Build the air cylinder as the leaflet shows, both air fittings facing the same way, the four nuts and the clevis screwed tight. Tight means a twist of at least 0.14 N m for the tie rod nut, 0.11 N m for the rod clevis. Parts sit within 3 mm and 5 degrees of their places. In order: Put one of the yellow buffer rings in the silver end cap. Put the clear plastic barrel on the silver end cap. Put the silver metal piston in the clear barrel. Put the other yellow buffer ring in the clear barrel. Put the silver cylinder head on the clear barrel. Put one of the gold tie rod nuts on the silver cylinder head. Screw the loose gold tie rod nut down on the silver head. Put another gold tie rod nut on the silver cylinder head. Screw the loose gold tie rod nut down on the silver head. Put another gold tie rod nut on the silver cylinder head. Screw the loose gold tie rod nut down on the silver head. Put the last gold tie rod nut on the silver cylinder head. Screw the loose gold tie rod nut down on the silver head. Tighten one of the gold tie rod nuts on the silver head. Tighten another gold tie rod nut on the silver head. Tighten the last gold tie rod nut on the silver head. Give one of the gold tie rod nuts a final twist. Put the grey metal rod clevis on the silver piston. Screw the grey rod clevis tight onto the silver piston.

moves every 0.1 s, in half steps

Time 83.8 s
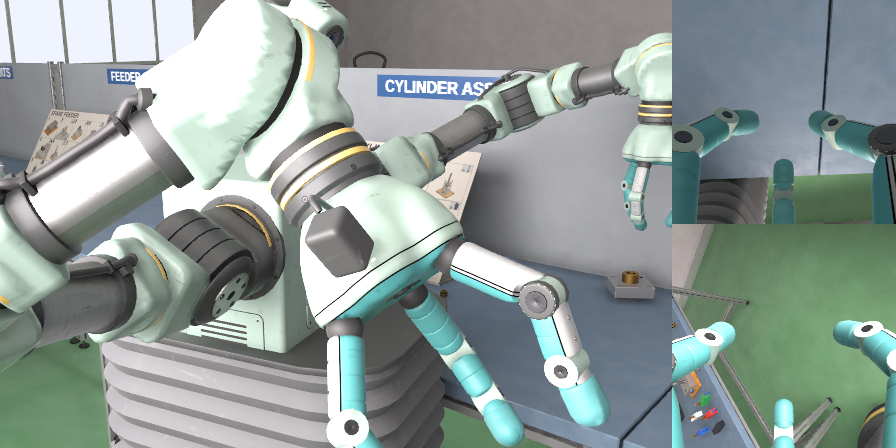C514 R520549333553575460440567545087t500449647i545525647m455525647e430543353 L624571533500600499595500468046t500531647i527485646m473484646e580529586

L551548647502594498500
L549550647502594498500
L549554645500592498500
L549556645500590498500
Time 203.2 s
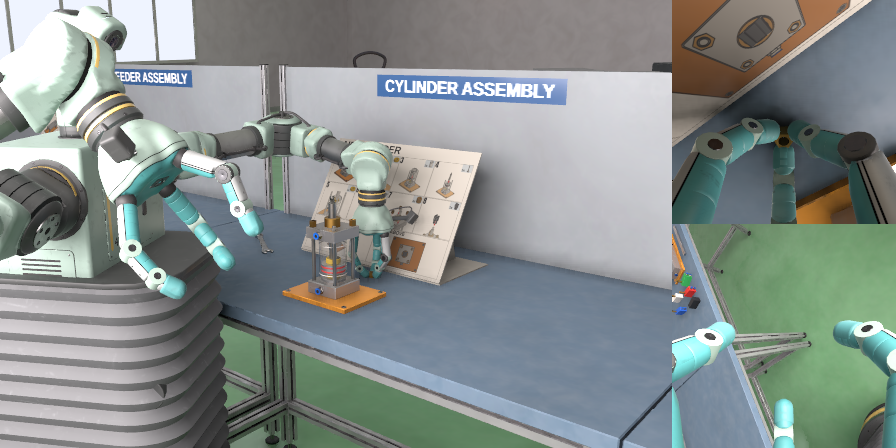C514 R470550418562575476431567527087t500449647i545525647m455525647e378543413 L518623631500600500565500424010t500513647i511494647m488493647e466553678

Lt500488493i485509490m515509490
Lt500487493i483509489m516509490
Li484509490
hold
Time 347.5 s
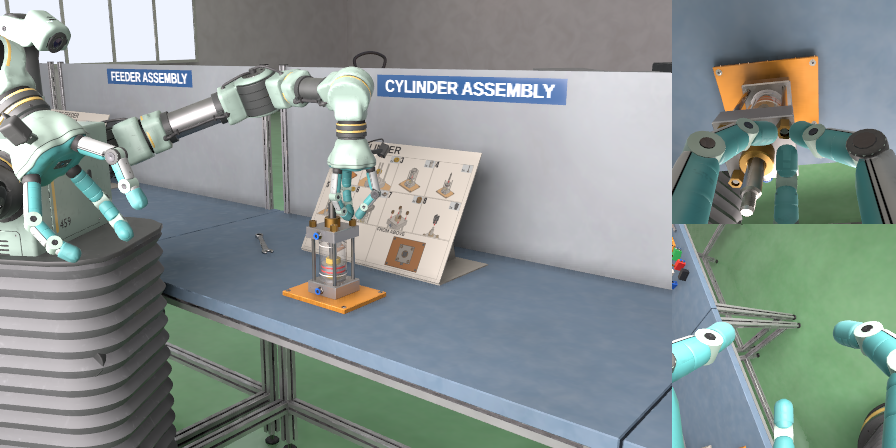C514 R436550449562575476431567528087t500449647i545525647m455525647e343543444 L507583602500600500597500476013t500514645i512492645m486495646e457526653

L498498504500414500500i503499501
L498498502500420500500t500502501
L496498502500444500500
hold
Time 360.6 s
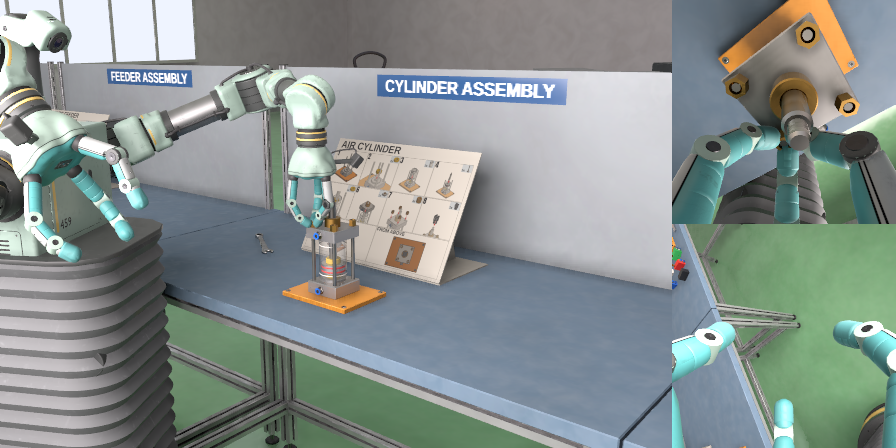C514 R436550449562575476431567527087t500449647i545525647m455525647e343543444 L487586601500600500569500427006t500510645i507492645m488497645e455525664

L496496502500520500500
L496496502500536500500i465528457m543518456
L496496502500534500500
hold
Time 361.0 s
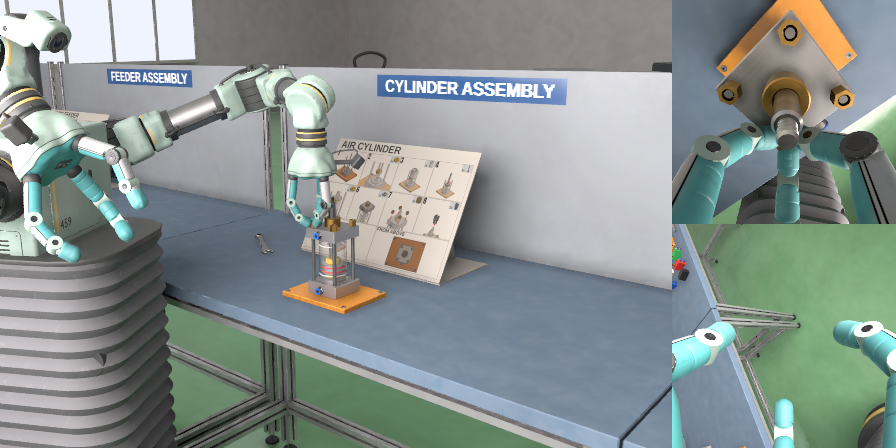C514 R436550449562575476431567528087t500449647i545525647m455525647e343543444 L487586601500600500559500419006t500510645i507492645m488497645e454525664

Lt499468474i466529457m544516456
hold
hold
L496496502500514500500
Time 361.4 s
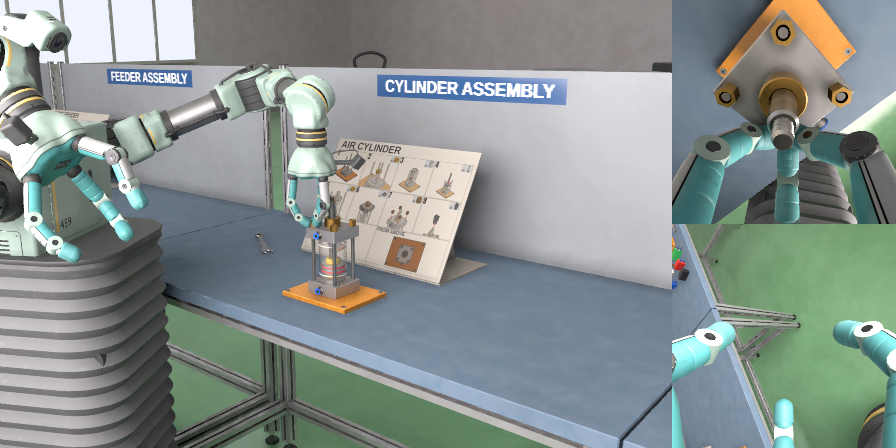C514 R436550449562575476431567528087t500449647i545525647m455525647e343543444 L487586601500600500554500416006t500510645i507492645m488497645e454525664

L496496502500524500500
L496496502500524500500
hold
Lt499468474i466530457m545515456
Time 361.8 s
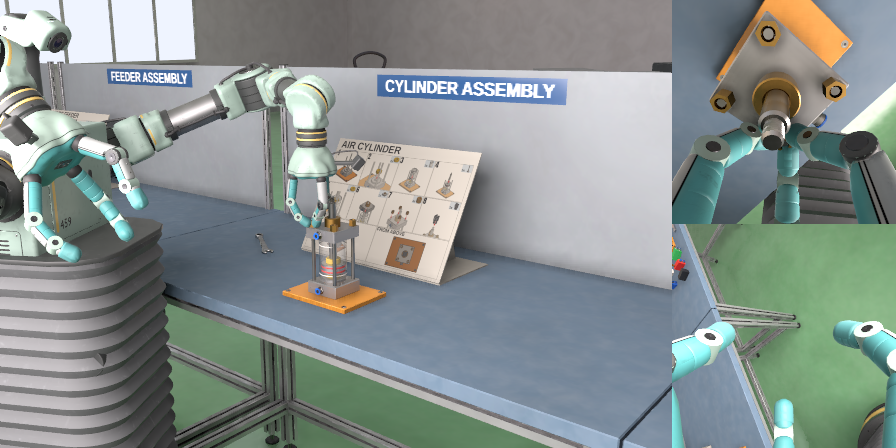C514 R436550449562575476431567528087t500449647i545525647m455525647e343543444 L487586601500600500544500410006t500510645i507492645m488497645e454524664

Lt499468474
Lt499468474i467531457
L496496502500502500500t499468474
L496496502500512500500t499468474m545515455
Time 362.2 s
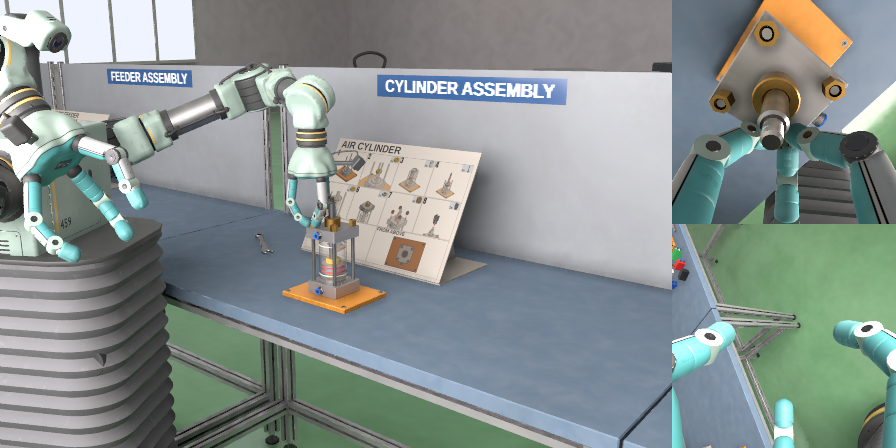C514 R436550449562575476431567527087t500449647i545525647m455525647e343543444 L487586601500600500544500410006t500510645i508492645m488496645e454524664

L496496502500522500500t498468474
L496496502498520500500t498468474m545514455
Lt498468474
Lt498468474i467531456
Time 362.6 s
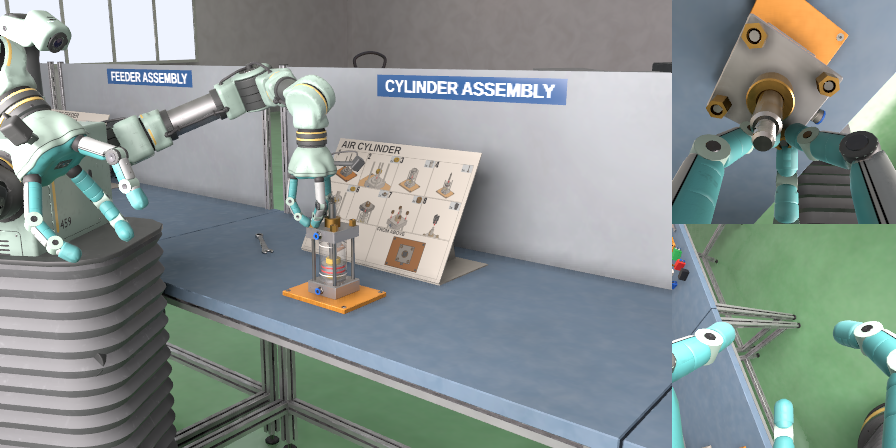C514 R436550449562575476431567527087t500449647i545525647m455525647e343543444 L487586601500600500535500406006t500510645i508492645m488496645e454524664

L496496502500502500500t498468474i467532456
Lt498468474
Lt499474482i469526466m540514465
Lt500490495i489510492m515505492
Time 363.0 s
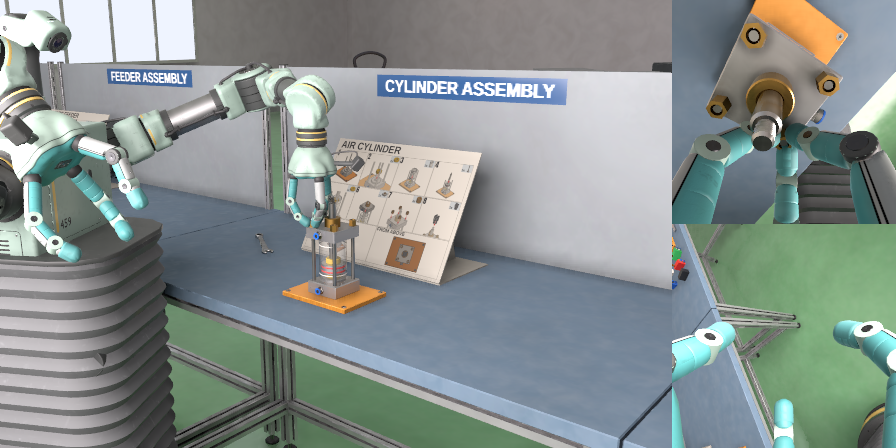C514 R436550449562575476431567527087t500449647i545525647m455525647e343543444 L487586601500600500535500406006t500510645i508492645m488496645e454524664

L496494502t500501500i500499500m499500500
Lt500502500i502499500m499499500
Lt500502500i502499500m498499500
Lt500501499
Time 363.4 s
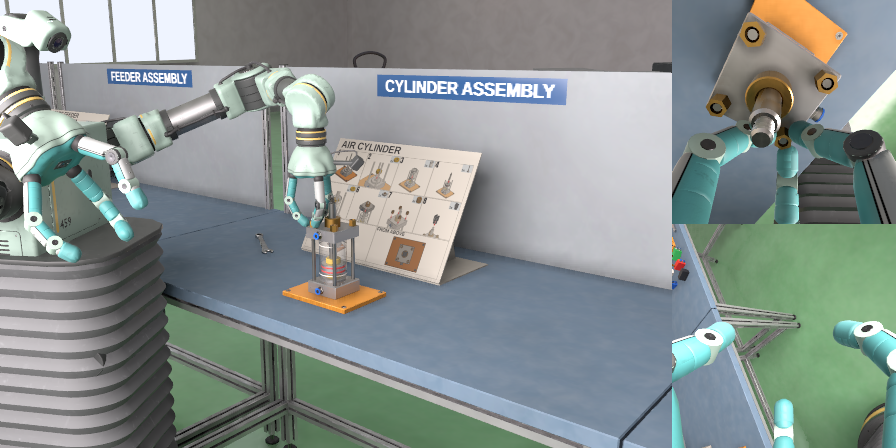C514 R436550449562575476431567528087t500449647i545525647m455525647e343543444 L487586601500600500534500406012t500513646i511490646m486495646e454524664

L498496504
Li499501499m501500500
Lm501500500
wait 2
L500498502
hold
Lt500499500
hold
Lm500500499
hold
L498482504t500510501i510496501m493494500
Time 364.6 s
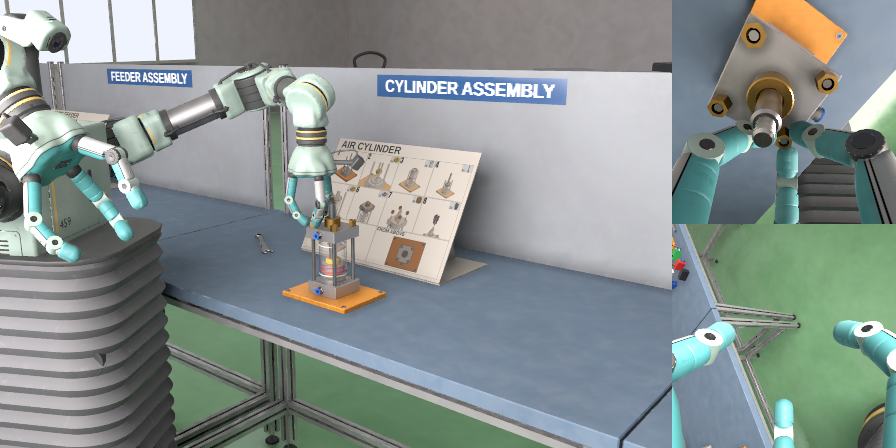C514 R436550449562575476431567528087t500449647i545525647m455525647e343543444 L487586601500600500534500406013t500514645i510490645m485495645e454524664

L498452506t500515501i514495501m490491500
L495418524500496500500t500513501i512496501m491492501
L493394554500486500500t500505501i506498501m496496501
L492396594498472498500
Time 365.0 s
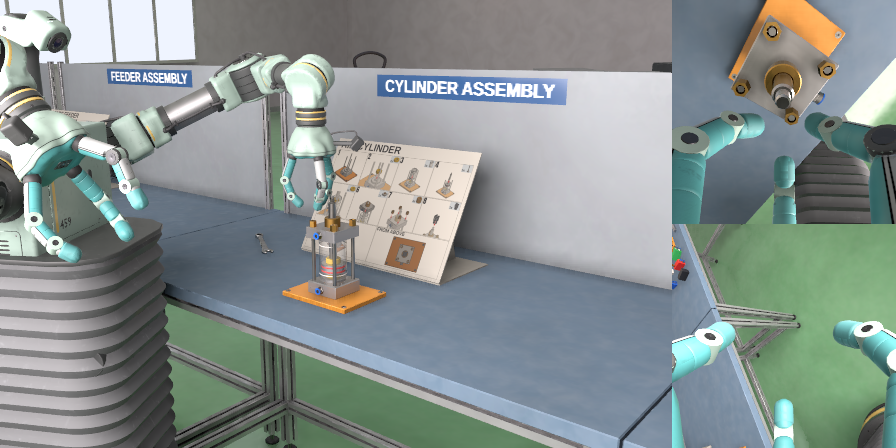C514 R436550449562575476431567528087t500449647i545525647m455525647e343543444 L487574604500600500537500407038t500527646i523486646m477487646e451518666

L489416630498458498500
L489446654496446498500
L488468666496438500500
L488482670496432500500
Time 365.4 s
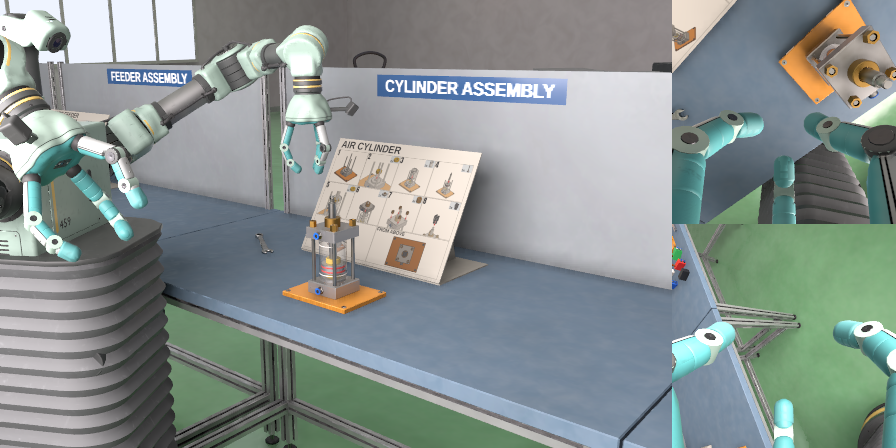C514 R436549449562575476431567527087t500449647i545525647m455525647e343543444 L486563629502600498563497422038t500527647i523486647m477487646e440514684

L486490668496426500500
L486496668496422500500
L486500670496420500500
L488500672496418500500
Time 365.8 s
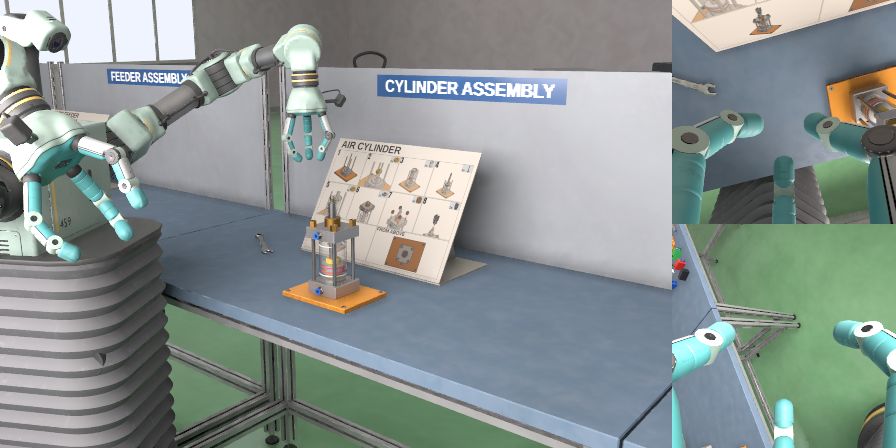C514 R436550449562575476431567527087t500449647i545525647m455525647e343543444 L484562659504600496591495459037t500527647i523486647m477487646e427520703

L488498670494416500500
L488498670494416502500
L488498670494418502500
L488504670494422502500
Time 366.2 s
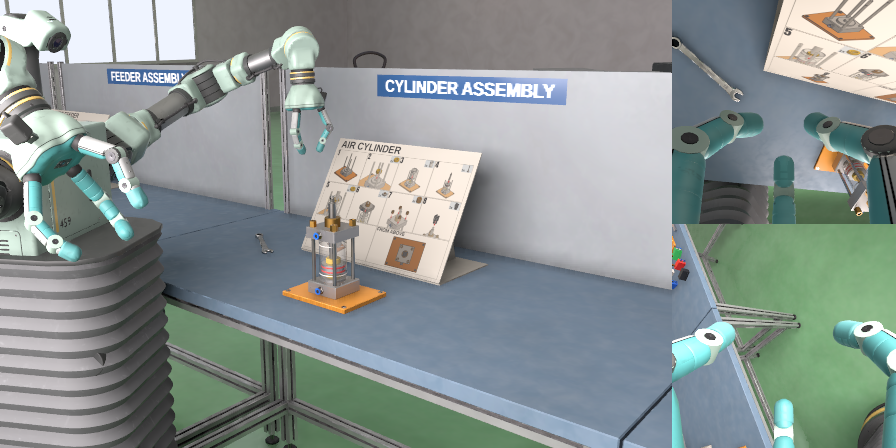C514 R436549449562575476431567527087t500449647i545525647m455525647e343543444 L482562689506600493599495510037t500527647i523486647m477487646e415527715

L490512668494428502500e471538529
L496532660496432502500
L505560650496438502500
L515594622498448502500
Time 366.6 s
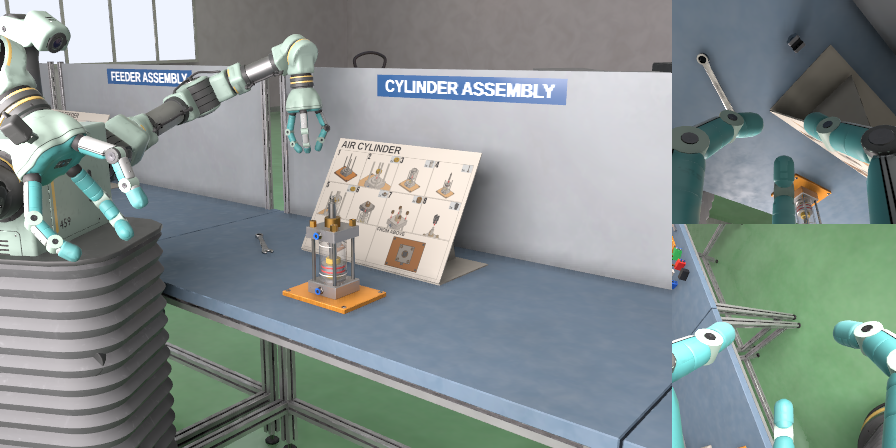C514 R436549449562575476431567527087t500449647i545525647m455525647e343543444 L481567718508599491586498551037t500527647i523486647m477487646e411534720

L526624587498460502500
L533642545500474502500
L538648509
L536636485
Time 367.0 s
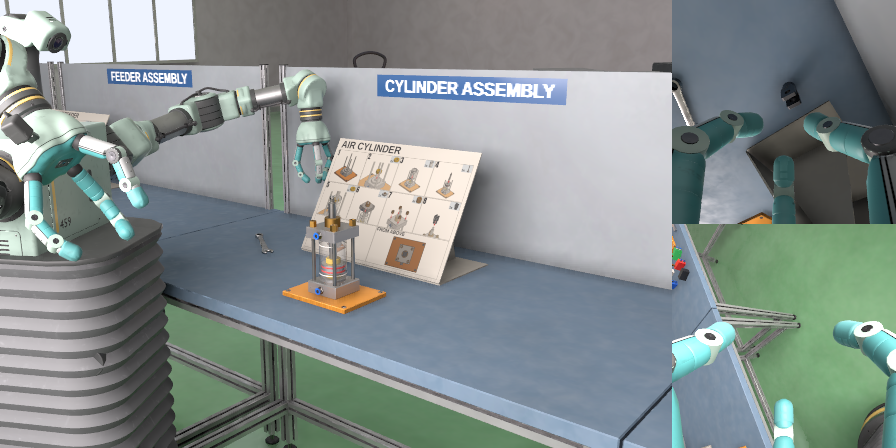C514 R436549449562575476431567527087t500449647i545525647m455525647e343543444 L486591729507599491575500566037t500527647i523486647m477487646e414544721

L531612475
L520576478
L510538486
hold
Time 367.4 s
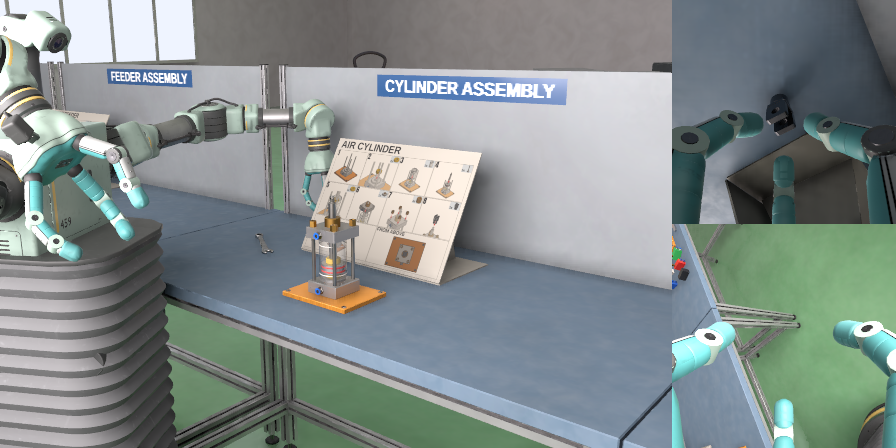C514 R436549449562575476431567527087t500449647i545525647m455525647e343543444 L491608726507599492575500566037t500527647i523486647m477487646e416549720

L500500496
hold
hold
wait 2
L498496496
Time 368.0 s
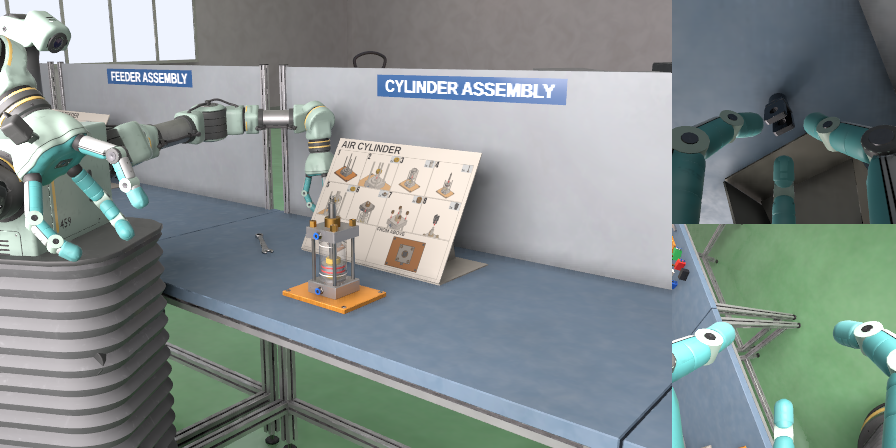C514 R436549449562575476431567527087t500449647i545525647m455525647e343543444 L491608725508599492575499566037t500527647i523486647m477487646e416549720

hold
hold
hold
L496514498
L496534498498500498500
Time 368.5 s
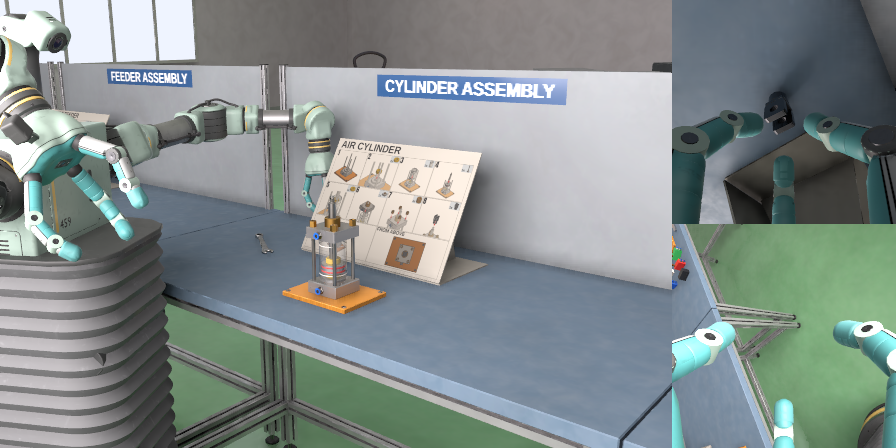C514 R436549449562575476431567527087t500449647i545525647m455525647e343543444 L491608725508599492575499566037t500527647i523486647m477487646e416549720

L494548498
R498498500 L496550500
L496544500
L498538498
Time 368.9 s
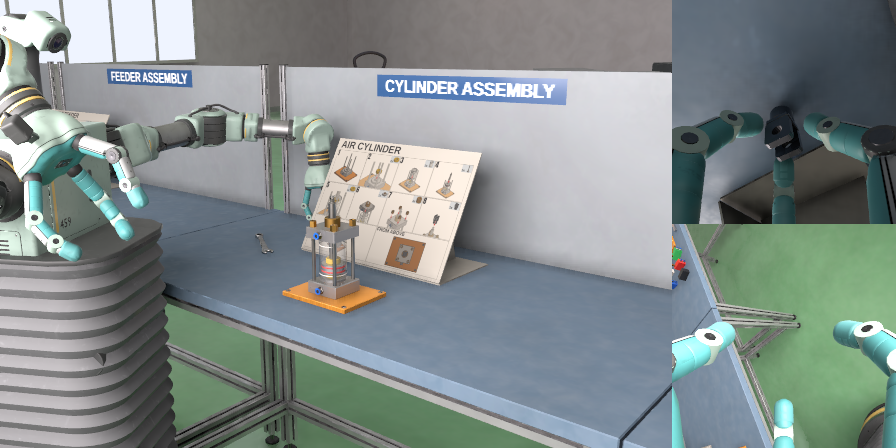C514 R436549449562575476431567527087t500449647i545525647m455525647e343543444 L491616725509599491575500566037t500527647i523486647m477487646e416552721

L498530498
L498522498
L498510500
hold
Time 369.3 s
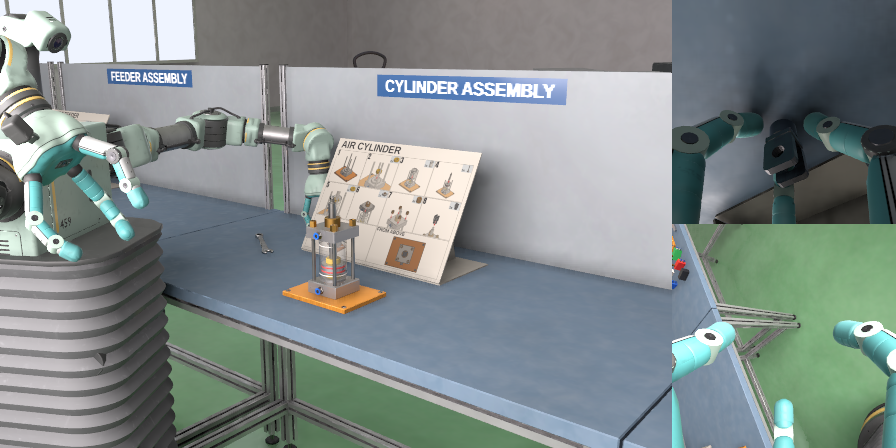C514 R436549449562575476431567527087t500449647i545525647m455525647e343543444 L491622724509599491575499566037t500527647i523486646m477487646e416554720

L498500500
Li501500500
hold
Lt500495500i497502501m503502501
Li497502501
Lt500495500m504502500
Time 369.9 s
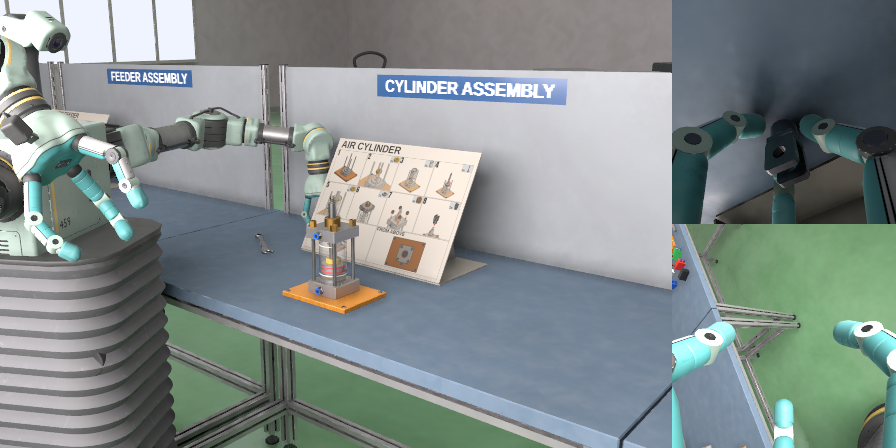C514 R436550449562575476431567527087t500449647i545525647m455525647e343543444 L490622724509599491575499566031t500522647i521487647m479488647e416554720

Lt500495500i496503500m505503500
Lt500495500i496503500m505503500
Lt500495500i496503500m505503500
Lt500499499i496503500m506503499
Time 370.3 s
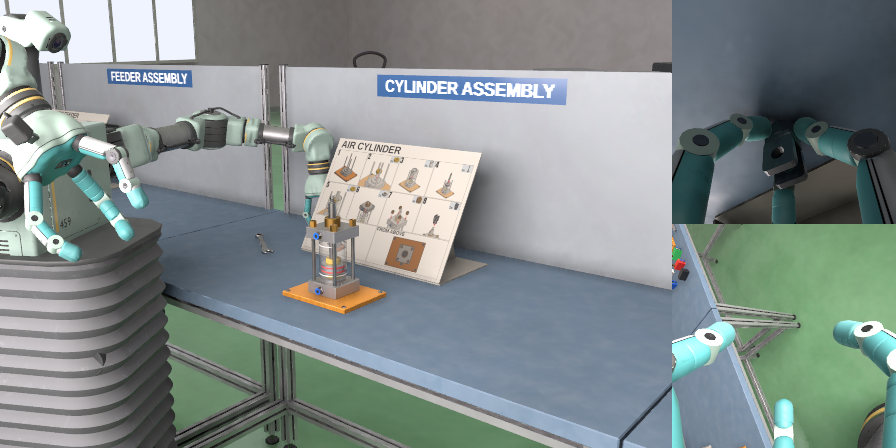C514 R436550449562575476431567527087t500449647i545525647m455525647e343543444 L491622724509599491575499566021t500518647i517490647m484491647e416554720

Lt500499499i500501500m502501499
Lt500493497i492504496m509505495
Lt500486494i485508492m515509491
Lt500483492i480511488m520512488
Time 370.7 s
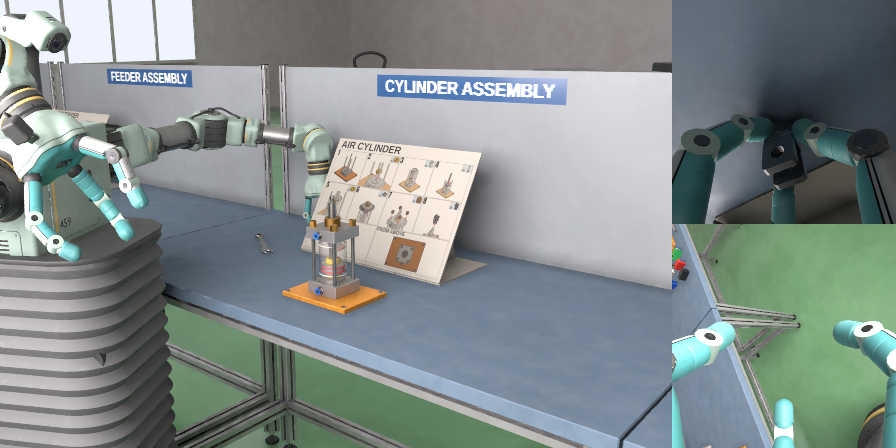C514 R436550449562575476431567527087t500449647i545525647m455525647e343543444 L491623724509599491575499566017t500516646i516491646m486492646e416554720

hold
Li481512489
Lm518511489
hold
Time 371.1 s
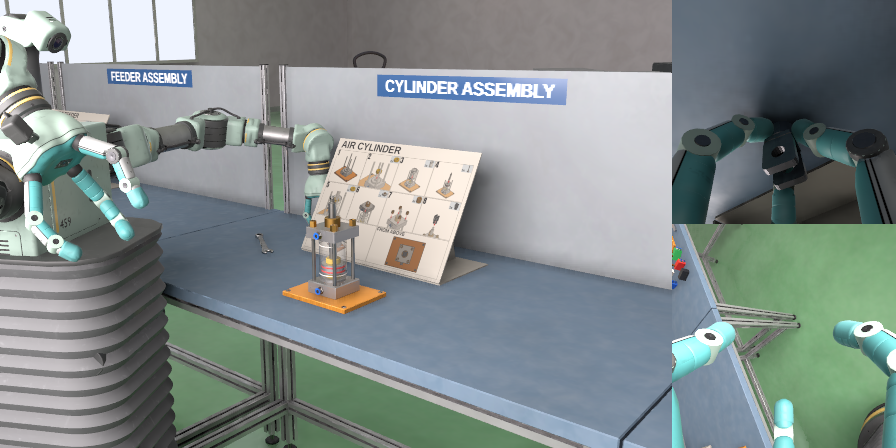C514 R436549449562575476431567527087t500449647i545525647m455525647e343543444 L491623724509599491575499566017t500516646i516491646m486492646e416554720

hold
L496470502
L492440506500498500500
L484404514500492500500
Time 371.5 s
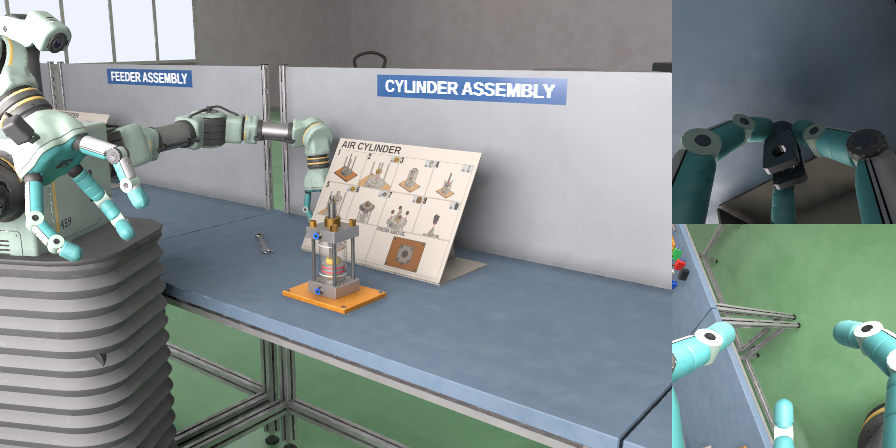C514 R436550449562575476431567527087t500449647i545525647m455525647e343543444 L490619725509599491575499566017t500516646i516492646m487492646e415553721

L474380519500486502500t500487494i484509491m515509492e482462506
L467360523502474502500t500486493i482510490m516511490e482456506
L466346521502464504500t500485492i481510489m517511489e486452500
L466340505502454504500e494450496
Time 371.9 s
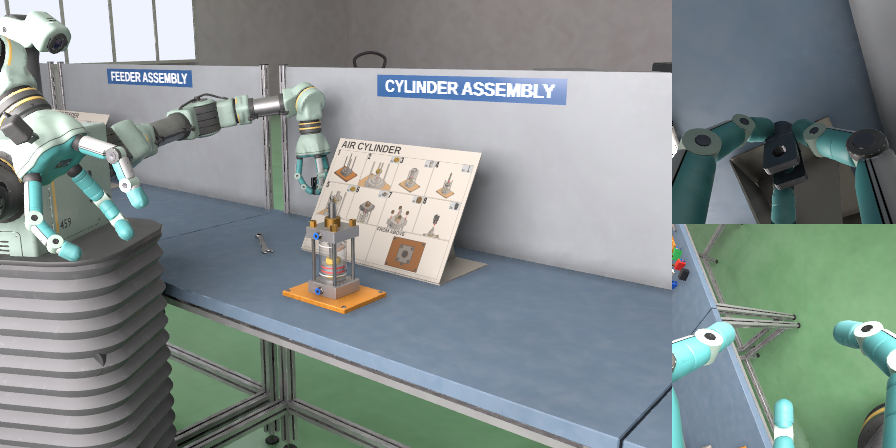C514 R436549449562575476431567527087t500449647i545525647m455525647e343543444 L486596729509599493565499576017t500516646i516492646m486492646e411547722

L470340483500446504500e502442490
L477352445502440504500e508442486
L486370410502436506500
L497402376502434504500
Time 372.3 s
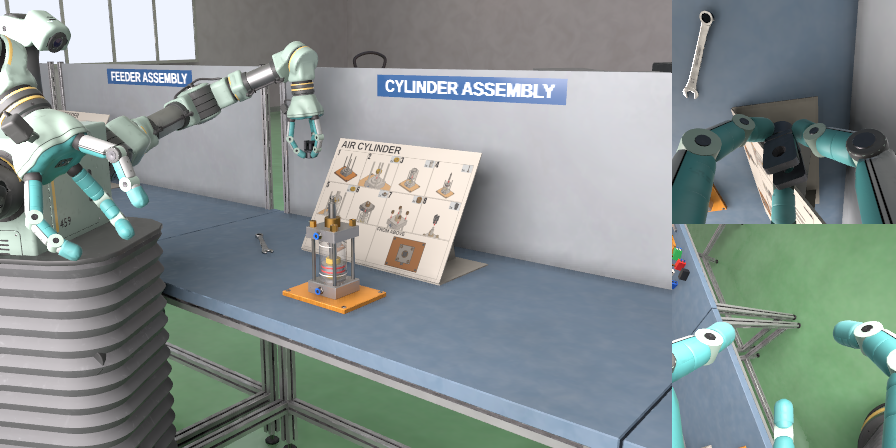C514 R436549449562575476431567527087t500449647i545525647m455525647e343543444 L482568719509600497530500595017t500515646i516491646m486492646e411537721

L505434354502432504500
L511464342502430502500
L516480336500430502500
L520492336500430500500
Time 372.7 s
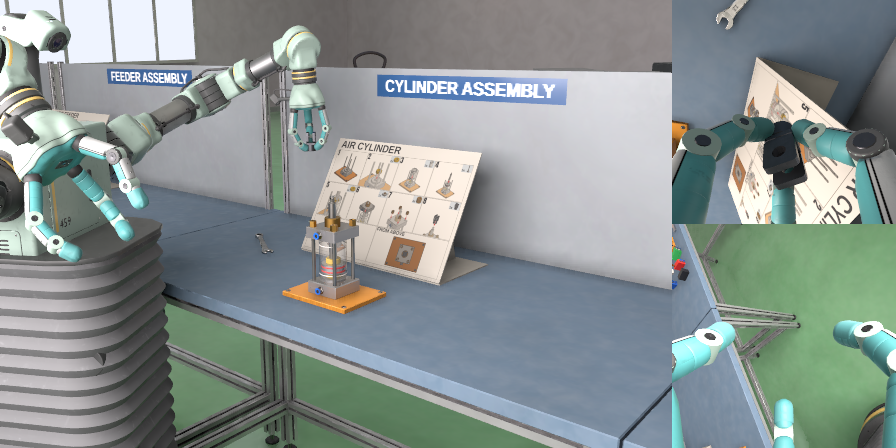C514 R436550449562575476431567527087t500449647i545525647m455525647e343543444 L484561691508600502488499599017t500515646i516491646m486492646e418532715

L520496336500430500500
L520498334500432498500
L520498334500436498500
L520498336500440496500e582480406
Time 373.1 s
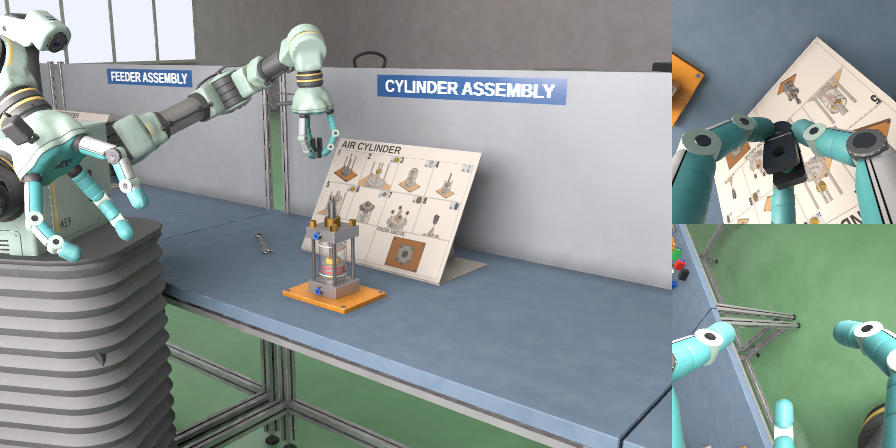C514 R436550449562575476431567527087t500449647i545525647m455525647e343543444 L488561666507600506453498588017t500515646i516491646m487492646e433529703

L520498336500446496500e578478396
L520498338500452496500
L520498338498458496500i481511488m516512490
L520502338498470496500
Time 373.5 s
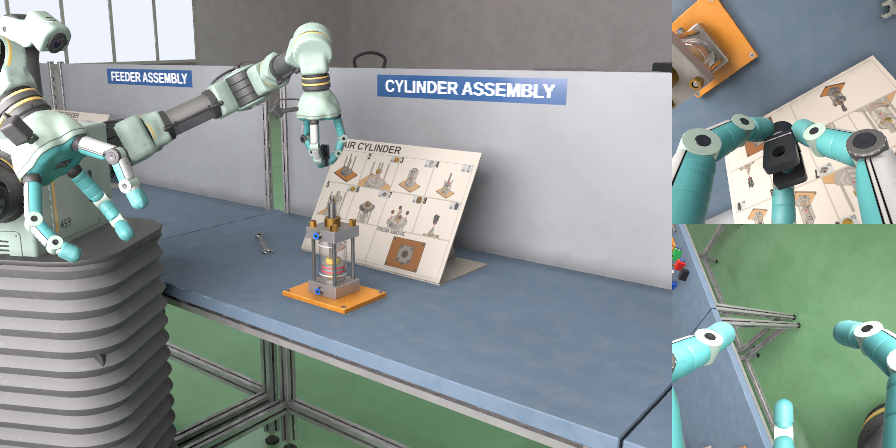C514 R436550449562575476431567527087t500449647i545525647m455525647e343543444 L492561633507599510427499568017t500516646i516492645m486492646e446525683

L520504340498482498500
L517512352
L515518372
L510530406
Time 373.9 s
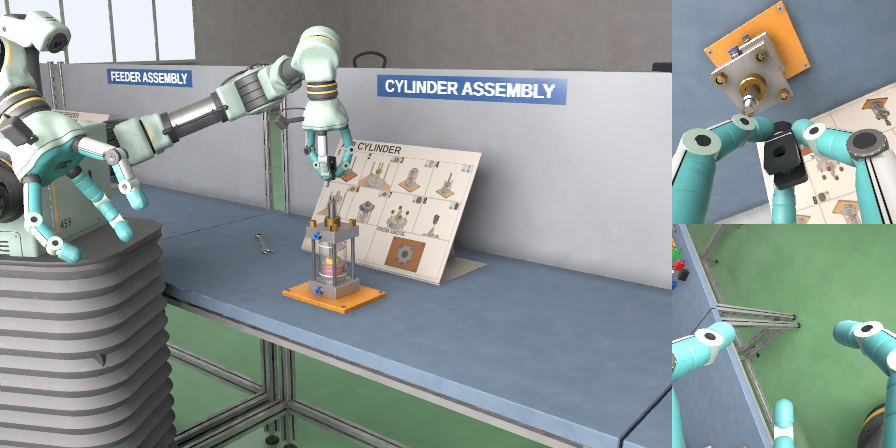C514 R436550449562575476431567528087t500449647i545525647m455525647e343543444 L496564607507599510423499564017t500516646i515492645m486492646e456526661

L505534440
L503526472
L500512490
hold
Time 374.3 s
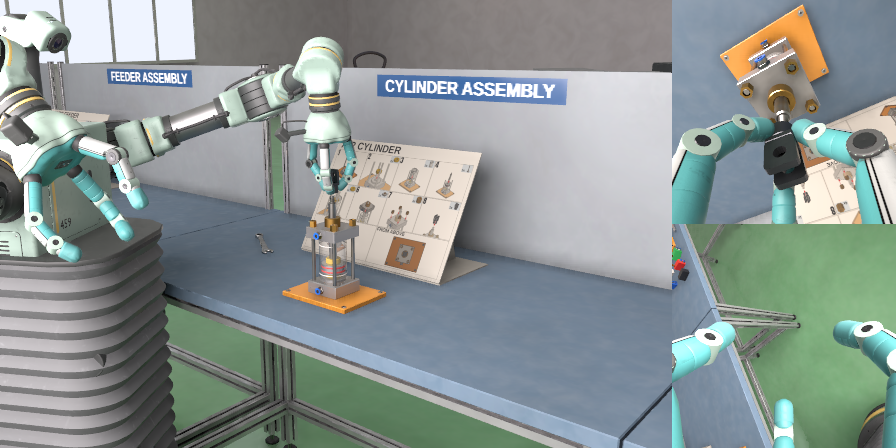C514 R436550449562575476431567527087t500449647i545525647m455525647e343543444 L497569601507599509423499564017t500516646i515492645m486492646e458529654

hold
hold
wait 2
L498498506
L498498508
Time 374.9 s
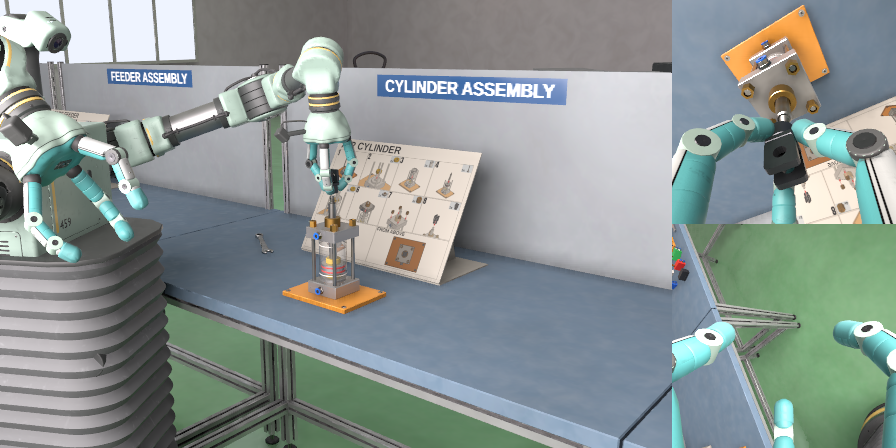C514 R436550449562575476431567528087t500449647i545525647m455525647e343543444 L497569601507599509423499564017t500516646i515492645m486492646e458529654

hold
hold
hold
L498506504502500502500
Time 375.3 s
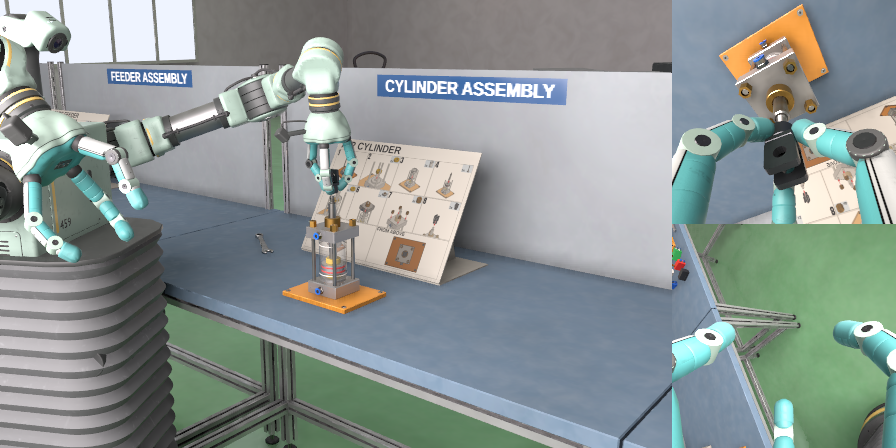C514 R436550449562575476431567527087t500449647i545525647m455525647e343543444 L497569602507599509423499564017t500516646i515492645m486492646e458529655

L498514504504500504500
L498520504
L498518502
L498512502500500502500
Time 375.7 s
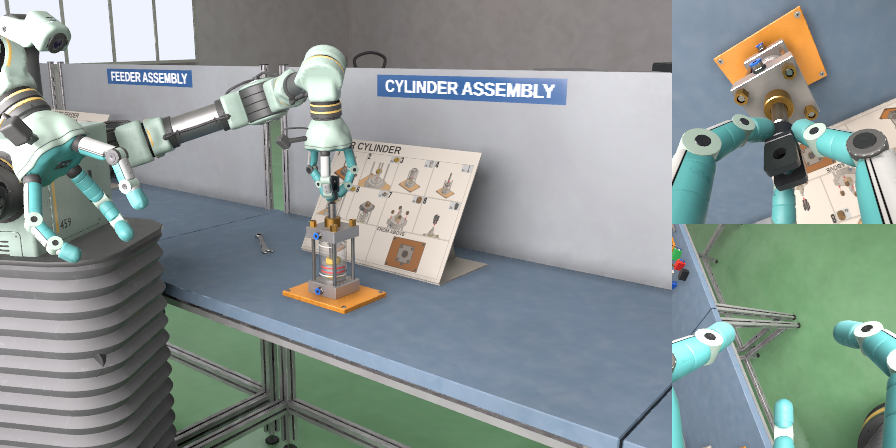C514 R436550449562575476431567528087t500449647i545525647m455525647e343543444 L497572602505599511423497564017t500516646i515492645m486492646e459531654

hold
hold
hold
L498502504500548500500
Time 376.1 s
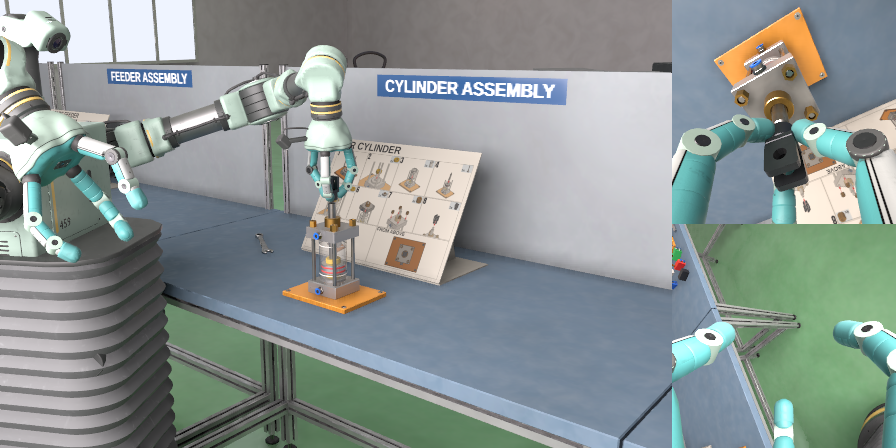C514 R436550449562575476431567528087t500449647i545525647m455525647e343543444 L497572602504599511424496565016t500516646i515492645m486492646e459531654

L498502504500594500500
L498502506500628500500
L498502504500636500500
L498502506500640500500
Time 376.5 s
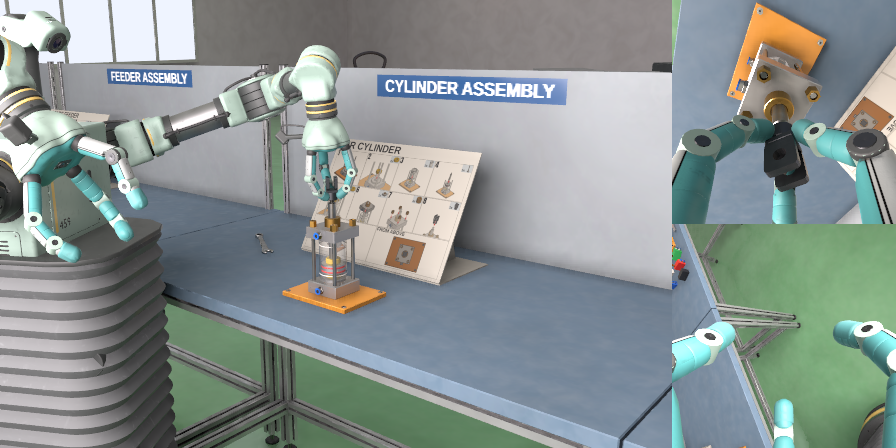C514 R436550449562575476431567527087t500449647i545525647m455525647e343543444 L497572602511599505488496599016t500516646i515491645m486493646e458530659

L500502504500640500500
L500502504500640500500
L500502504500640500500
L500502504500640500500
